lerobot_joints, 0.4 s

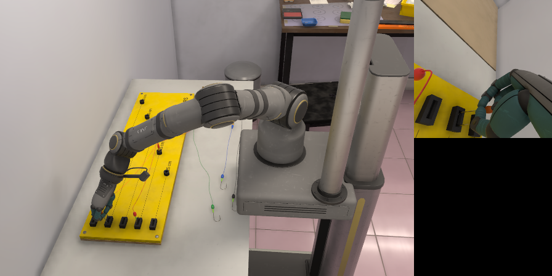R joints -54 60 -51 96 -74 -50 59, 542 203 65, 19 -9 -98, 42 91 0, 0, tips 14 32 90, 17 44 90, 5 37 57. Torso joints 588. Base. Camera 147 923 935, 10 -77 -63, -99 -10 -4
{"j1.pos": -54.2, "j2.pos": 59.8, "j3.pos": -50.5, "j4.pos": 96.1, "j5.pos": -73.7, "j6.pos": -49.9, "j7.pos": 59.2, "grip.pos": 0, "thumb_x.pos": 14.2, "thumb_y.pos": 32.3, "thumb_z.pos": 89.5, "index_x.pos": 16.6, "index_y.pos": 43.8, "index_z.pos": 90.5, "middle_x.pos": 5.2, "middle_y.pos": 36.9, "middle_z.pos": 56.6, "t1.pos": 588.5, "forward.pos": 0.0, "left.pos": 0.0, "turn_left.pos": 0.0}

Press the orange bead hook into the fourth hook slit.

{"j1.pos": -54.2, "j2.pos": 59.8, "j3.pos": -50.5, "j4.pos": 96.0, "j5.pos": -73.7, "j6.pos": -49.9, "j7.pos": 59.2, "grip.pos": 10, "thumb_x.pos": 13.9, "thumb_y.pos": 25.0, "thumb_z.pos": 90.3, "index_x.pos": 14.3, "index_y.pos": 54.5, "index_z.pos": 91.9, "middle_x.pos": 5.2, "middle_y.pos": 36.0, "middle_z.pos": 62.3, "t1.pos": 588.3, "forward.pos": 0.2, "left.pos": -0.1, "turn_left.pos": 0.0}
